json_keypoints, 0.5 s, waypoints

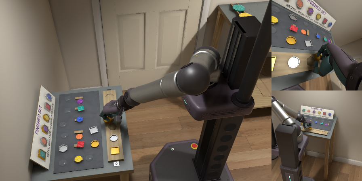R 475 23 884, -3 -5 -100, 85 -53 0, 10, tips 17 29 107, 18 64 108, 6 44 74, -10 41 66, -22 39 60. Base. Camera 486 878 1917, -10 -71 -70, -99 15 -1
{"arm": {"points": [478.6, 28.8, 1003.9, 462.1, 30.8, 884.1, 487.6, 15.0, 884.1], "thumb": [17.5, 28.9, 106.6], "index": [18.5, 64.2, 107.9], "middle": [6.3, 43.5, 74.3], "ring": [-9.7, 40.5, 66.3], "little": [-21.7, 39.4, 59.7]}, "base": [0.0, 0.0, 0.000]}

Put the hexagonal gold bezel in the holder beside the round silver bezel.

{"arm": {"points": [491.3, -4.3, 1003.2, 473.9, 8.4, 883.1, 509.9, -16.9, 883.3], "thumb": [16.7, 20.3, 106.5], "index": [16.5, 74.3, 108.1], "middle": [6.2, 43.5, 74.4], "ring": [-9.7, 40.5, 66.4], "little": [-21.6, 39.5, 59.8]}, "base": [-0.1, 0.1, 0.000]}
